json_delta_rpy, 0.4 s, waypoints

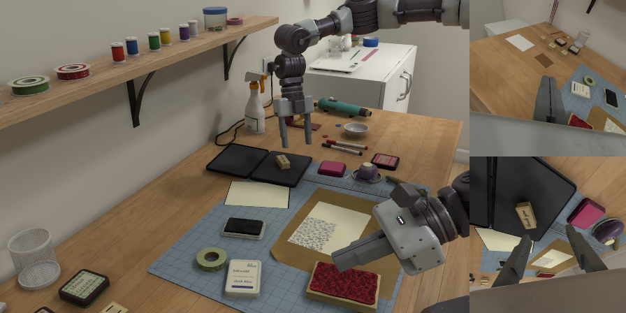R 521 -405 837, 0 33 -95, -100 -6 -2, 64. L 731 222 956, 88 -20 -44, -22 -98 0, 0. Camera 973 650 1370, -22 -87 -45, -97 26 -3

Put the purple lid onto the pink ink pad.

{"right": {"position": {"x": -94.7, "y": 16.3, "z": -1.4}, "rotation": {"roll": -6.1, "pitch": -1.5, "yaw": 14.3}, "grip": 0.72}, "left": {"position": {"x": 0.0, "y": -0.1, "z": -0.1}, "rotation": {"roll": 0.0, "pitch": 0.1, "yaw": 0.0}}}
